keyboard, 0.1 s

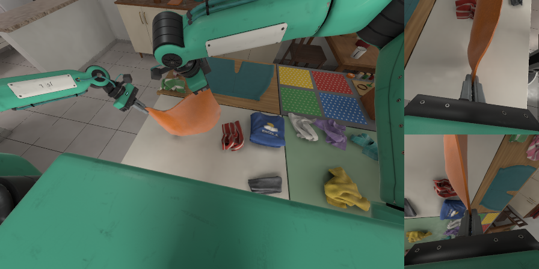R 9 306 386, 33 84 43, -33 -33 89, 3. L -262 478 429, 57 82 -2, -16 9 -98, 3. Base. Head 12 58. Camera 1501, 0 85 53, 100 0 0

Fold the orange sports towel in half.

R> d1 f6 s6 k1 e2 j2 x3 L> a5 r5 s4 j2 x3
